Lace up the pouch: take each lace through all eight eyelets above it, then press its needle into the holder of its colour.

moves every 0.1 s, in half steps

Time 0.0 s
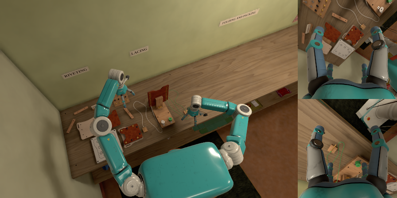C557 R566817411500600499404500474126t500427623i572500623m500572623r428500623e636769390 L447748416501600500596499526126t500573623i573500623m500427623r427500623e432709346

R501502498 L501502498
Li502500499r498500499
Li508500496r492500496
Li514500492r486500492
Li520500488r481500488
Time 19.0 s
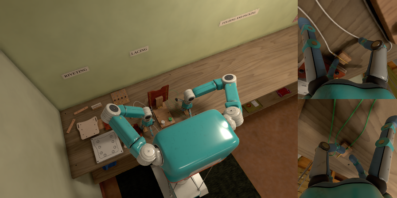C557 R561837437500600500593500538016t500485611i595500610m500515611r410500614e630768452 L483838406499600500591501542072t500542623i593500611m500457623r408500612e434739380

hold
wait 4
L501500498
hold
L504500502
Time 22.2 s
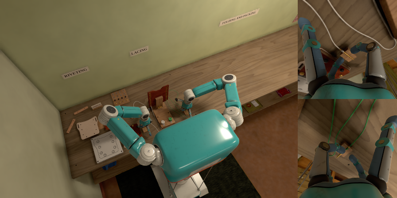C557 R561837437500600500593500538016t500485611i595500610m500515611r410500614e630768452 L478836406499600500591500542026t500519611i593500612m500479611r407500612e431738377

L493502497t500497500m500505500
L493502497499500497500t500496500m500505500
L493502497t500496500m500505500
L496502498500500500500t500499499i503500497m500503498r497500497
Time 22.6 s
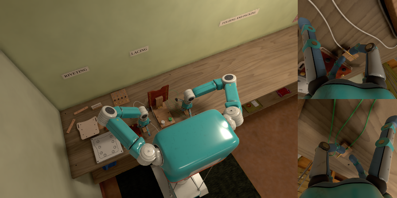C557 R561837437500600500593500538016t500485611i595500610m500515611r410500614e630768452 L477836406501600500591499542017t500515611i593500612m500485611r407500612e429738375

Lt500494496i501500499m500510494r498500499
Lt500498499i503500497m500503498r497500497
Lt500495497i502500499m500508496r499500499
Lt500502502i504500496m500497503r497500497
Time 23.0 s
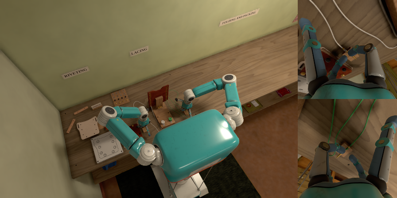C557 R561837437500600500593500538016t500485611i595500610m500515611r410500614e630768452 L476837406500600500591500542007t500511609i592500612m500491608r406500610e430738376

R502506496 L499504497t500502502i503500497
R502510496 L496508498i503500497
R502512494500502500500 L494510498
R500512496 L497510497
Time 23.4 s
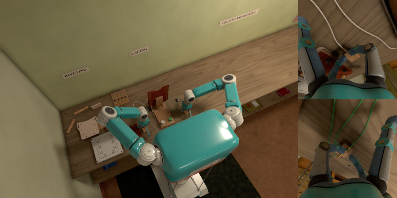C557 R561838437500600500593500537016t500485611i595500610m500515611r410500614e630769451 L476838406500600500591500542011t500513611i595500609m500488611r404500608e429738375

R500514496 L497510497
R502514496 L499510497
R502512496 L500512500
R501512498 L500512500
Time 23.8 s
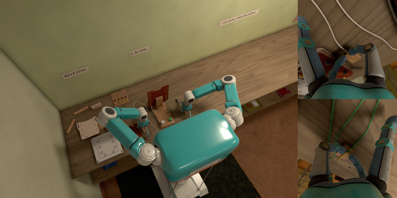C557 R561841436500600500593500537016t500485611i595500610m500515611r410500614e630771451 L475840405500600500591500542012t500513611i596500609m500488611r404500608e429740376

R501514498 L501512498
R501514498 L501512498
R501512498 L501514498
R501502498 L501500498
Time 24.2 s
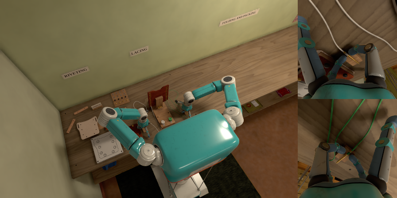C557 R561842436500600500593500537016t500485610i595500610m500515611r410500614e630772451 L475842405500600500591500542012t500513611i596500609m500488610r404500608e429742376

Rt500500501
hold
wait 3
R500502500
R500502500500498500500 L500502500502500501500
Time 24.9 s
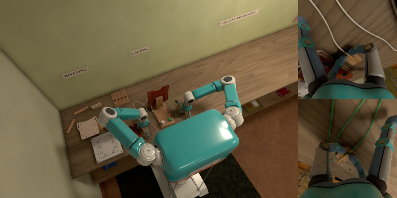C557 R561842436500600500593500537016t500485611i595500610m500515611r410500614e630772451 L475841405500600500591500542012t500513611i596500609m500488611r404500608e429741376

R500502500500494500500
R498504499 L501504498
R498504499502496501500 L501504498
L500504500
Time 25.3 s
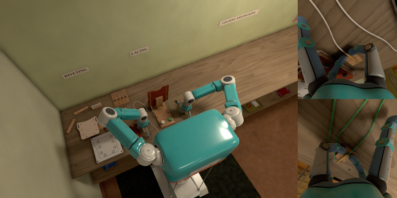C557 R561842436500600500592500540015t500486611i595500610m500515611r410500614e629771451 L475842405500600501591500542012t500513611i596500609m500488611r404500608e429741376

R501504498500500500500t500504500i502500498m500495500r494500494 L500504500t500495500m500504500
hold
Rt500504500 Lt500495500m500505500
Rt500504500m500495500 Lt500495500m500505500
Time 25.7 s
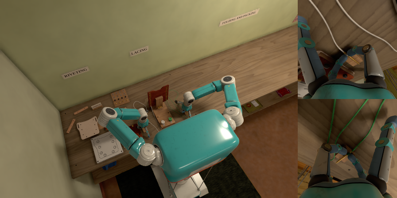C557 R561842436500600500591500540008t500489611i594500610m500511611r408500613e629771451 L475842405500600501591500542005t500509611i596500609m500490611r404500608e429742376

R501502498t500504501 Lt500495500m500505500
Rt500504501m500496501 L501502498t500500499m500501499
R501504498t500504501m500496501 L501504498t500498497i498500502m500504496r503500502
Rt500500499i502500498m500499500 Lt500499497i496500503r504500504
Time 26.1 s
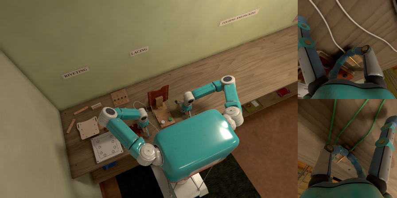C557 R560842436500600500591500540000t500494611i594500610m500507611r408500612e629771451 L475842405500600501591500542001t500507611i596500609m500492612r404500608e429742376

Rt500502498i501500499m500496497r497500497 Lt500497499i495500504m500504498
R500504500t500502497i498500502m500495495r501500500 Li495500504r504500503
Rt500504498i496500503r502500502 Lr504500503
R501502498i495500504m500495497r503500502 L501504498i496500503
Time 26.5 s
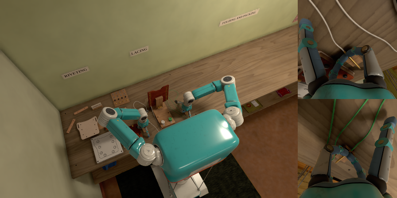C557 R560842436500600500592500540000t500494610i592500612m500506610r410500614e629772451 L475842406500600501591500542000t500506611i590500613m500493611r409500613e429742376

Ri496500503r502500501 Li496500503r504500503
R501504498t500503498i495500503
Ri497500502r504500503
Ri496500502r506500503
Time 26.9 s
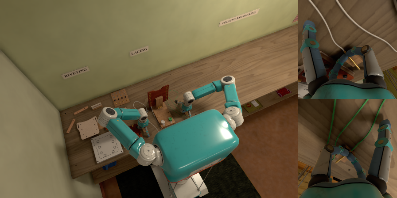C557 R560842436500600500592500540000t500495611i586500616m500507611r413500616e629772451 L475842406500600501591500542000t500506611i587500616m500493611r413500616e429742376

Ri496500503r505500503 Lt500497498i498500501m500504497r502500501
Ri496500503r502500501 Li497500502m500505497r502500501
Ri496500502r503500501 Lt500497497i496500502r503500502
Ri500500499 Li496500502r504500503
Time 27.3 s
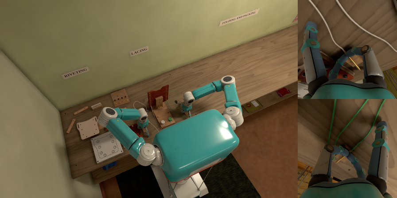C557 R560842436500600500592500540000t500495611i582500619m500507611r418500619e629772451 L475842406500600501591500542000t500506611i584500617m500493611r415500617e429742376

Li496500502r505500503
Ri499500500r501500501 L501502498r503500502
R501498498 L501496498i498500501m500505497r501500500
R501492498 L501492498i498500501r501500500
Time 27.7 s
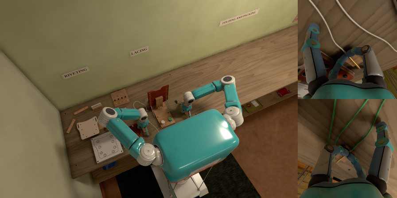C557 R560842436500600500592500540000t500494611i582500618m500507611r420500620e629771451 L475842405500600500591500542000t500506611i581500619m500493611r419500619e429742376

R501488498i498500501 L501488498t500497498i499500501
R501488498 L500488500t500498499i502500500m500503498r499500499
L500492500i503500499r498500499
Lr497500499
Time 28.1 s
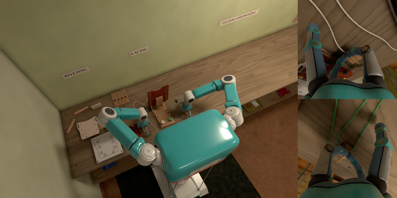C557 R561840436500600500592500540000t500494611i580500619m500507611r421500620e630770451 L475839405500600501591500542000t500506611i582500619m500493611r419500619e429740375

Li502500498m500504498
hold
R501498498 L501500498t500497498i500500499m500504497
R501488498 L501490498r499500499
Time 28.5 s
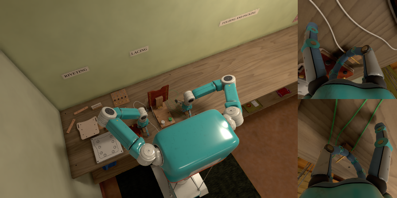C557 R561839436500600500592500540000t500494611i580500620m500507611r421500620e630770451 L475839405500600501591500542000t500506611i583500618m500494611r416500618e429740375

R500480500 L501480498i499500501
R500472500 L501474498m500505497
R501466498 L502468501499498502500i499500501r502500501
R499460497 L504460502
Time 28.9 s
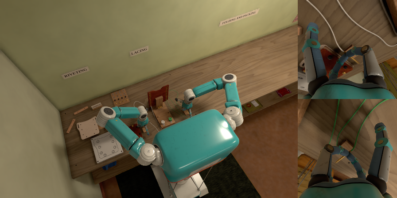C557 R560833436500600500592500540000t500494611i580500620m500507611r421500620e630766452 L475833406499600500590500543000t500506611i582500618m500494611r416500617e428736374

R497454497499504502500 L504454500501496498500
R497446501495518511500 L500446500503484488500i498500501r503500501
R500442504489534519500 L494442499505468478500
R504452506482550527500 L492452499507452468500m500505496r502500501e457480429
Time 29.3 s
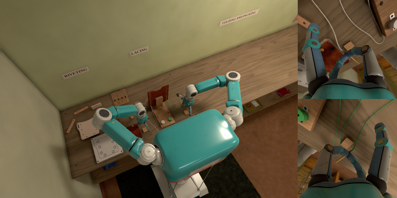C557 R560822437492600497596509527000t500494611i580500620m500507611r421500620e635761451 L475821406508600503584492554000t500506611i581500619m500494611r420500619e424730366

R506464507476562531500 L489464500506440461500e455494422
R504474511469566530500 L488474502499436458500e458508425
R500480511464564528500 L489480504495434456500e466514433
R498482510462564523500 L493482506490436457500
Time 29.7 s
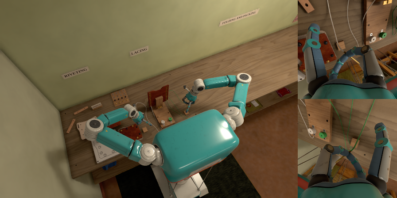C557 R560814439466593485592530476000t500494611i580500620m500507611r421500620e650760445 L473814407534593514544471585000t500506611i580500619m500494611r420500620e415730350

R498486510459564519500 L495486507483438458500
R498488510456562516500 L495486507479438458500
R495490511453560512500 L497488507474440458500
R493490510450558511500e520502485 L498490510473442458500
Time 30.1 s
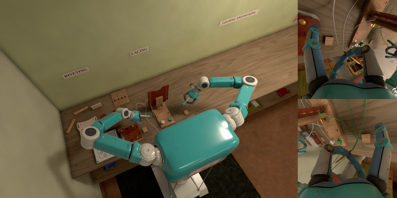C557 R558811441446581477565523428000t500494611i580500620m500507611r421500620e658762440 L473811409554581522491480598000t500506611i580500619m500494611r420500620e411735341

R493492510446556509500e519500486 L498492510468444458500
R493492512445554507500e514508488 L499494508464446458500
R493494510442552503500e511514490 L500496509462448457500
R491496511438550502500e505512493 L502496512460450457500
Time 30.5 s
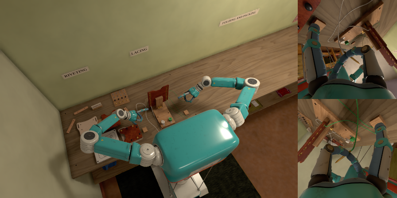C557 R556808444432567471528488405000t500494611i580500620m500507611r421500620e661764438 L472808411568567528451515586000t500506611i580500619m500494611r420500620e410740338

R488500512437548499500 L501498513456452457500
R486504512436544496500 L503502514453456458500
R484508513435542494500 L505508518450458459500
R478518515434540491500 L508520521448460460500
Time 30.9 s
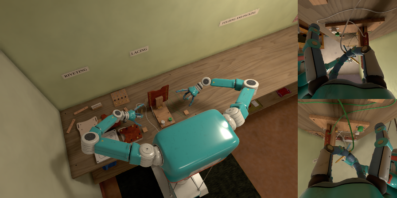C557 R553808446423555467499448415000t500494611i580500620m500507611r421500620e660767438 L473808414577555532438553558000t500506611i580500619m500494611r420500620e409745339

R472528514435540489500 L514530523445460461500
R465538511433538488500 L519538528445462461500
R458540506435534489500 L527540529446466464500
R450536494443526491500 L541536526455474468500
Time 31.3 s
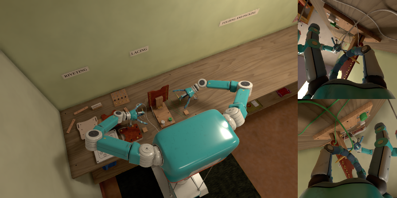C557 R545815449417543465471412461000t500494611i580500620m500507611r421500620e654774440 L477815421583543535453588505000t500506611i580500619m500494611r420500620e411753346

R447528486457520494500 L549528523467482475500
R457516484475512498500 L543518516483490484500
R469508486489506500500 L530508511492494492500
R484504491 L515504505
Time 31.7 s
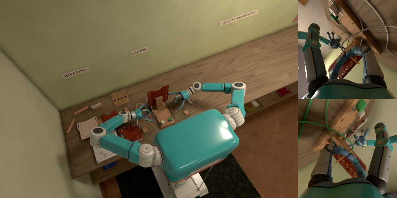C557 R535819446414537464466407485000t500494611i580500620m500507611r421500620e647779442 L486819426586537536466593485000t500506611i580500619m500494611r420500620e414759353

R497502497500500500500 L506502501
Rm500494495
hold
R497502497 L503500499
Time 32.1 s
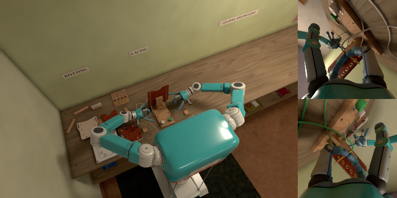C557 R535819446414537464465407486000t500494611i580500620m500507611r421500620e646779442 L487819426586537536466593485000t500506611i580500619m500494611r420500620e414759353

R488502493499500502500 L513500506501500498500
R476502490497500507500 L524498510502502494500
R470504489494500515500 L529500513506502485500
R469504486490500522500 L531500514510502476500
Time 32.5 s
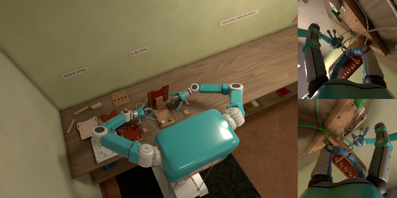C557 R530819445413532463471405488000t500494611i580500620m500507611r421500620e643784442 L491818428588531536471595488000t500506611i580500619m500494611r420500620e416763355

R476504490488500528500 L524500510512502472500
R483504493489500526500 L517502507511502474500e514548504
R491502496494500515500 L509502504506502485500e509524504
hold
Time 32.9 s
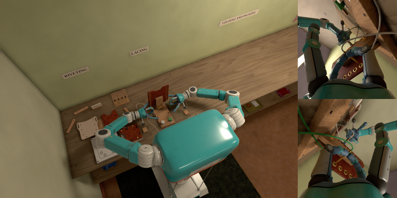C557 R526819443409514461487401495000t500494611i580500620m500507611r421500620e640796437 L495818430592514536487599495000t500506611i580500619m500494611r420500620e418774356

hold
hold
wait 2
L502500501
L501500503
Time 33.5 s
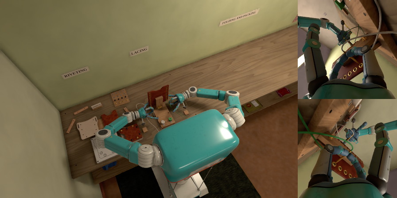C557 R526819443409514461487401495000t500494611i580500620m500507611r421500620e640795437 L495818430592514536487599495000t500506611i580500619m500494611r420500620e418774356

R498502504 L499502508501498498500
R495502511 L497502512
R492502518 L494502519500500500500
R491502526 L489502526
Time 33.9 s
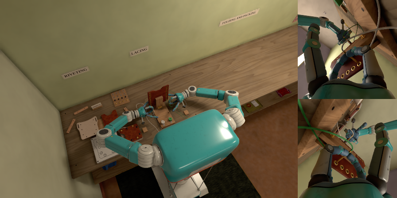C557 R525819445409514461487401495000t500494611i580500620m500507611r421500620e638795437 L494818433592513537488599495000t500506611i580500619m500494611r420500620e419774357

R489502530 L488504528
R487502529 L488504528
R490502522 L492502523
R494500515 L495502517
